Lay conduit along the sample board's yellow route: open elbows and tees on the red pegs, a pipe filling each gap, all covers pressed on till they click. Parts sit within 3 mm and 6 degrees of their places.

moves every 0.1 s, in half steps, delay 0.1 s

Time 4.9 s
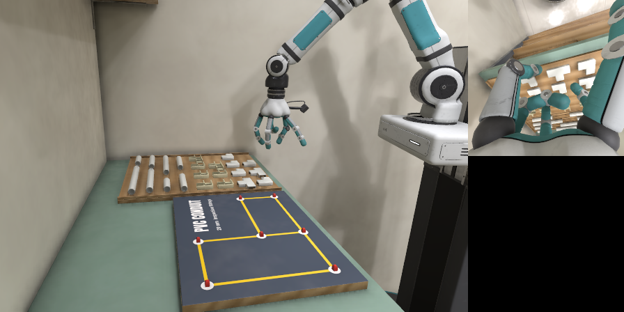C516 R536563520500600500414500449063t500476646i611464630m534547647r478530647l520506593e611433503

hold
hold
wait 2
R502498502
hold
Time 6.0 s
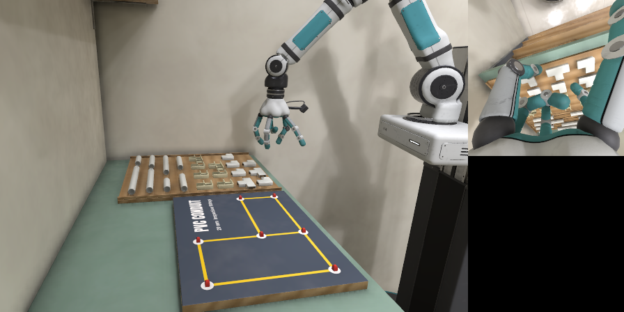C516 R536563520500600500413500450063t500476646i611464630m534547647r478530647l520506593e610433503

B530492500
R496502504500500500500 B538490500
B543488500
B546487500
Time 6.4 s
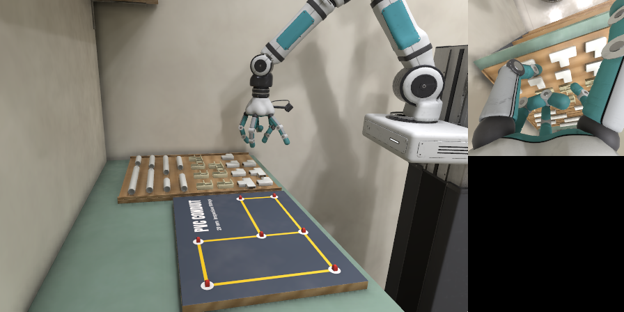C516 R521563525500600500413500450063t500476646i611464630m534547647r478530647l520506593e598433507

B546487499
B545487499
B541488500
B535490500
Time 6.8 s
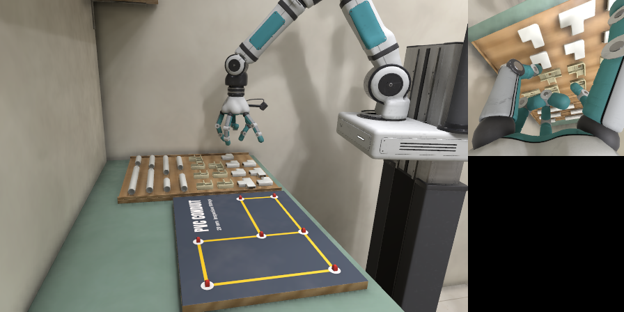C516 R501563531500600500413500450063t500476646i611464630m534547647r478530647l520506593e578433513

B528492500
B519495500
B508498500
hold
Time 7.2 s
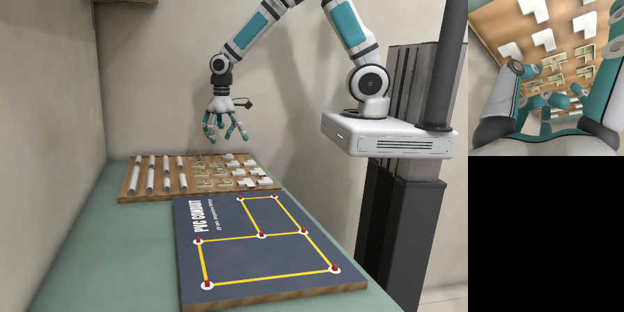C516 R490563535500600500413500450063t500476646i611464630m534547647r478530647l520506593e565433517

hold
hold
hold
hold
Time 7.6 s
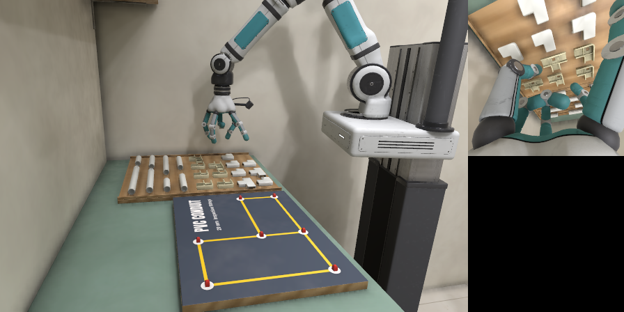C516 R491563534500600500413500450063t500476646i611464630m534547647r478530647l520506593e565433517

hold
hold
R502510500
R500526500
